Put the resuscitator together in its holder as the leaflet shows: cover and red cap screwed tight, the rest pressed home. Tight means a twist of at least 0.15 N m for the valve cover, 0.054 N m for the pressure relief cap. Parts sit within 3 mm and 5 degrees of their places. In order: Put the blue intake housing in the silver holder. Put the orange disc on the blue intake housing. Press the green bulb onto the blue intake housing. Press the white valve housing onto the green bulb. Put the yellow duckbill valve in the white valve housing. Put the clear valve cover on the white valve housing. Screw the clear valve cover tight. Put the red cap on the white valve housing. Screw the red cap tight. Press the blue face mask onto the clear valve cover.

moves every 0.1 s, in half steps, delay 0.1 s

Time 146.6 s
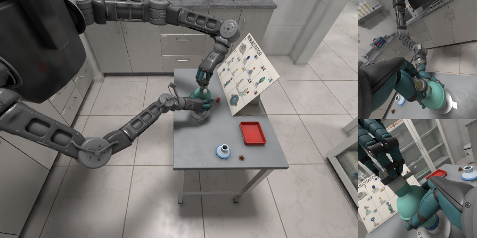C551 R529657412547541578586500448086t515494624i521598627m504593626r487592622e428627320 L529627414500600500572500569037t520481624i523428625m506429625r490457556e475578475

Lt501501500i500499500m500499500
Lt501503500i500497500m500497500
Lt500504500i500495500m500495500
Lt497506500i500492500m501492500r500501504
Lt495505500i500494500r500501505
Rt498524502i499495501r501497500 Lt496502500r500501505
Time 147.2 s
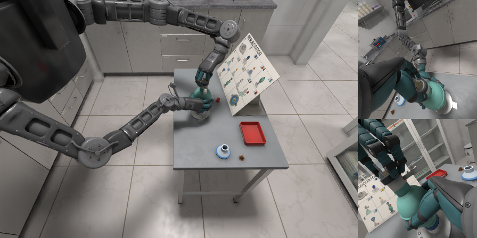C551 R529657412547541578586500449086t515494624i521598627m504593626r487592622e428627320 L528628414500600500573500569051t519487625i523421625m506422625r490458558e475579475

Lt497500500r500501505
L501500502500488500500i501500500r500501505
L501500502500470500500t499499500
L501500502500448500500
L500500500498434501500
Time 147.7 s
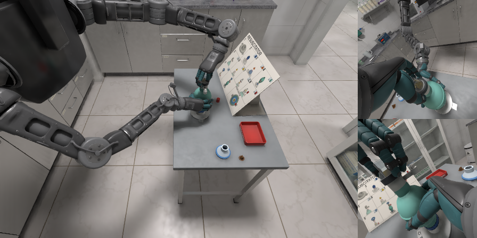C551 R529657412547541579586500449086t515494624i521598627m504593626r488592622e428627319 L529627414501600500558500581053t515488625i524419625m506419625r490460565e472579480

L498500501498436501500
L498500501498448501500e476496548
L500500500500468500500
L500500500
Rt500523502r500496500
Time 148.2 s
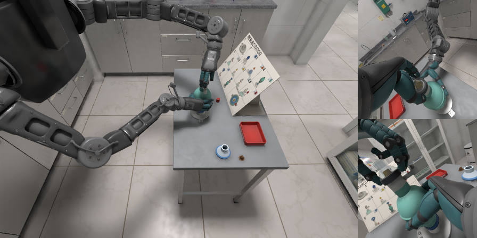C551 R529657412547541579586500449086t514494624i521598627m504593626r488592622e428627319 L529627414501600500524500597053t515487625i524419625m506419625r490459566e467579491

hold
Lt500496500i500504500m500503500
Lt500495500i500505500m500505500
Li500505500
Lt499500500i500505500m500505500
Lt500501500i500505500m500505500
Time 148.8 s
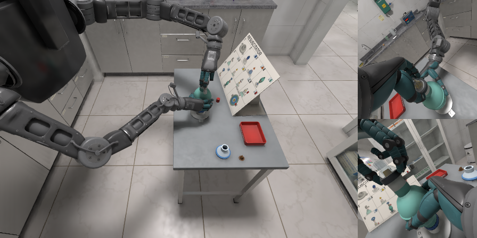C551 R529657412547541578586500449086t515494624i521598627m504593626r488592622e428627319 L529627414501600499524500597045t515484625i524424625m506424625r490459566e467579491

Li500505500m500505500
Li500505500m500505500
Li500505500m500505500
Lt500495500i499501500m500501500
Lt500486498i499503499m500503499r500500499
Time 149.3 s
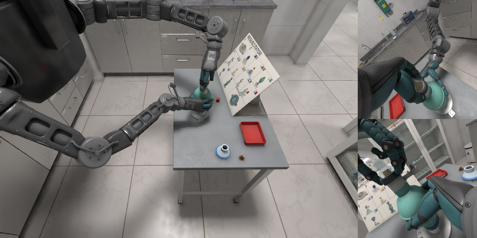C551 R529657412547541579586500449086t515494624i521598627m504593626r488592622e428627320 L529627413501600499524501597041t515486625i524431626m506430626r490459566e467579491

Lt501478496i499507498m500506497r500500497
Lt502477495i499510497m500510496
Lt502477495i499513497m499512496r500500497
L501500502500512500500r500500497
L499500503500530500500
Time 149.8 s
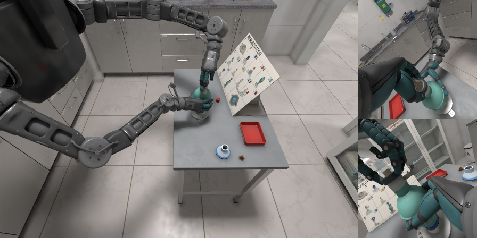C551 R529657412547541578586500449086t515494624i521598627m504593626r488592622e428627320 L529627414501600499526500596037t516482624i524430625m506430625r490459561e468579490

L499500503500552500500t501477495i498512497r500500497
L498500501500566500500
L498502501500566500500t495477495m501509497r500499497
L498502501500554500500t490476495
Rr500497501 L499500503500534500500t486476495i500513497m501506498
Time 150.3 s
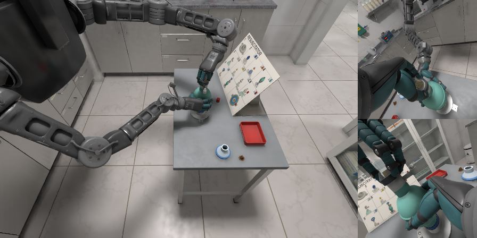C551 R529657412548541578586499448086t515494624i521597627m504593626r488592622e428627320 L529628414500600499568501573036t525482624i523430625m505433624r490459557e474580477

Lt485477494r500499499
hold
Lt484477494r499499499
Lt487480495i499512497
Lt494492499i500505499m501502499r500499500
Lt501501500i500499500m500499500r501501501
Lt501503500i500497500m500497500
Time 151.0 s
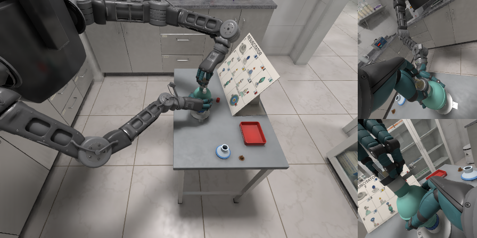C551 R529657413548541578585499448086t515494624i521597627m504593626r487592623e427627320 L529627414500600498572501570037t523483625i524429626m505433625r490457556e474580475

Lt500504500i500495500m500496500
Lt496507500i500490500m500488500r500501503
Lt494505500i500492500m501486500r500501505
Lt493501500i500496500m501491501r500501506
Lt495498500m501498501r500501506
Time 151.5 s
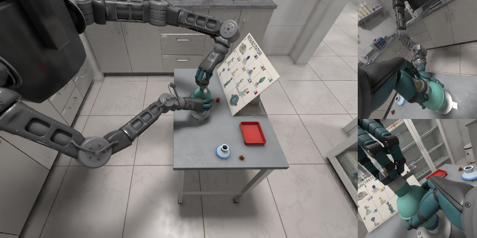C551 R529657412547541578586500449086t515495624i521598627m504593626r487592623e428627320 L529628414500600499573501569056t520490625i524419626m505419625r490459561e474580475

L500494500500494500500
L500486500500484500500e495488519
L498470501500464500500t499499500
L498456501500448500500
L498448501500440500500
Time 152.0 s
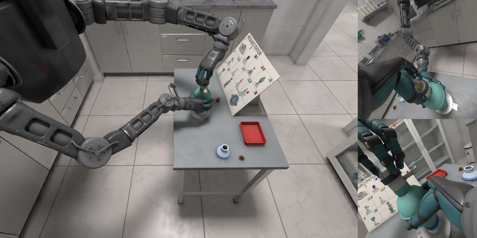C551 R529657412547541578586500449086t515495624i521598627m504593626r487592623e428627319 L528623414500600499560501580054t516487625i524419626m506419626r490460565e472577482

L500448500500438500500
L500458500498450501500
L501470502498466501500
L498484501500482500500
hold
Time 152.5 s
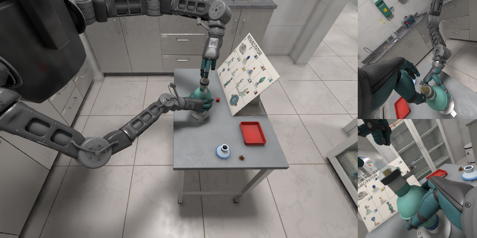C551 R529657412547541578586500449086t515495624i521598627m504593626r487592623e428627319 L528613414501600499522501598053t515487625i524419626m506419626r490460565e467575492

L500500500500498500500
hold
Lt500497500i500504500m500504500
L504494505500496500500t500495500i500505500m500506500
L511488511500492500500i500505500
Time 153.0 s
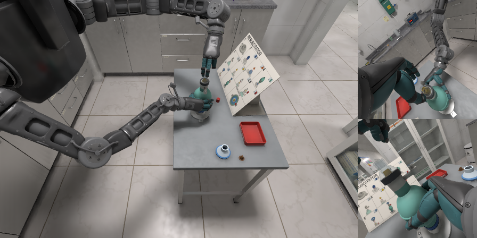C551 R529657412547541578586500449086t515495624i521598627m504593626r487592623e428627319 L528612414501600499520501598050t515486625i524421626m506421626r490460565e467574492

L526486522500482500500t500496500i500504500m500505500e497486508
L538494533500472500500m500502499
L551516543500462500500t500492498i500505499m500505498r500500499
Rt498523502i501496501 L555544548500456500500t500498500i500502500m500502500r500500501
L552574546500454500500i500499500m500500501
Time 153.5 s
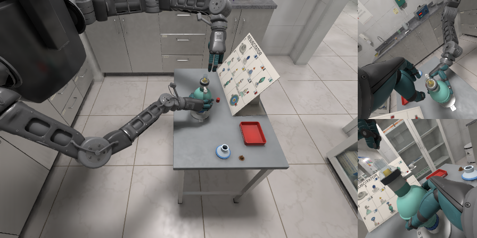C551 R529657412547541578586500449086t515495624i521598627m504593626r487592623e428627319 L537613421501600499497501600035t515478624i524428625m506428624r490460565e465574495

L547594540500452500500i500498500
L541610536502452499500i500499500e487526511
L538614533502452499500
L536616533502452499500
L535616529500454500500
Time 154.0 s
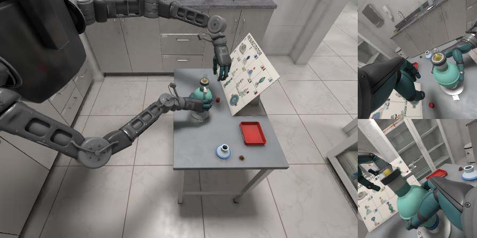C551 R529657412547541579586500449086t515495624i522598627m504594626r487593623e428627319 L549638431500600500456500590038t515480625i524427625m506427626r490460566e463581496

L537616529499454498500
L537614531499452498500e507532478
L535602529501456497500
L534584528502464499500
L527562520500474500500
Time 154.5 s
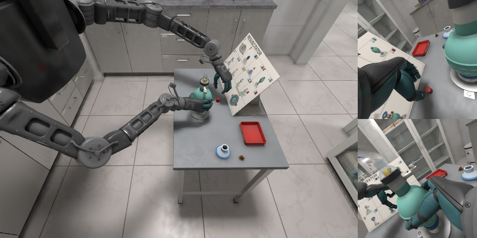C551 R529657412547541579586500449086t515495625i522598627m504594626r487593623e428627320 L558665439500600500425500566038t515480625i524427625m506427626r490460566e464590490

L518542514499482498500
L509520507501490497500
L503508503
hold
hold
